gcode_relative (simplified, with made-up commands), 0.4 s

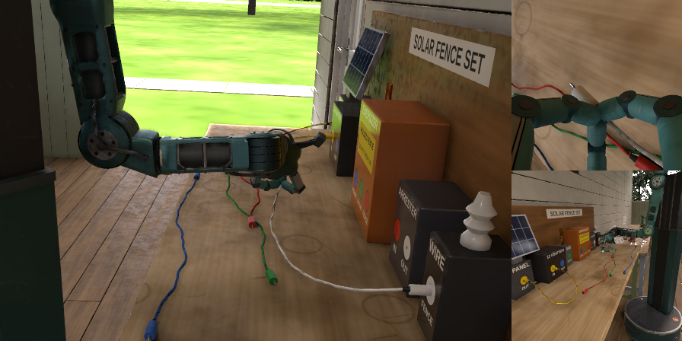R 444 -172 72, 61 24 -76, -70 -28 -66, 1, tips 0 -6 133, 9 5 137, -10 6 137. Base. Camera -493 -763 469, 77 55 -32, 59 -81 5

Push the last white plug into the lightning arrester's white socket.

G91 G1 X-25.2 Y-46.7 Z13.1 A1.7 B-2.8 C-15.5 S0.0
